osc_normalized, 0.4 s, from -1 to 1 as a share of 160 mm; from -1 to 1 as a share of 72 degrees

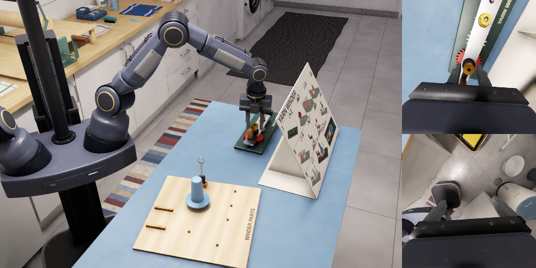R 375 -424 1169, 0 0 -100, 0 -100 0, 110. L 272 651 939, 0 0 -100, 58 81 0, 37. Base. Camera 1341 -19 1768, -76 32 -57, 41 91 -4

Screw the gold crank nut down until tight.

[0.000, 0.000, 0.000, 0.000, 0.000, 0.000, -1.00, 0.000, 0.000, 0.000, -0.007, 0.002, 0.660, 0.33, 0.000, 0.000, 0.000]
